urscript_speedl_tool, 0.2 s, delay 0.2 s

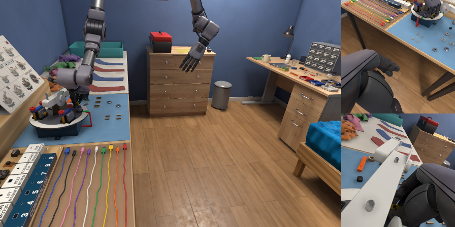R -456 465 972, -24 96 15, 18 -11 98, 8, tips 15 35 125, 21 57 126, 5 58 125, -12 43 56, -28 40 51. L 106 300 1231, -36 81 46, 39 -32 86, 96, tips 15 12 123, 26 -105 124, 5 -106 125, -16 -106 122, -40 -102 103. Base. Camera 568, 2 46 89, 100 -5 0

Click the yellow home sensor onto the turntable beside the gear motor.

speedl(in_tool([0.001, 0.006, 0.001, 0.07, 0.00, 0.02]), a=5) # right
rq_move(255) # right
set_thumb([0.000, 0.000, 0.000]) # right
set_index([0.000, 0.000, 0.000]) # right
set_middle([0.000, 0.000, 0.000]) # right
set_ring([0.000, 0.000, 0.000]) # right
set_little([0.000, 0.000, 0.000]) # right
speedl(in_tool([0.000, 0.000, 0.000, 0.00, 0.00, 0.00]), a=5) # left
rq_move(0) # left
set_thumb([0.000, 0.000, 0.000]) # left
set_index([0.000, 0.000, 0.000]) # left
set_middle([0.000, 0.000, 0.000]) # left
set_ring([0.000, 0.000, 0.000]) # left
set_little([0.000, 0.000, 0.000]) # left
set_base([0.000, 0.000, 0.00])
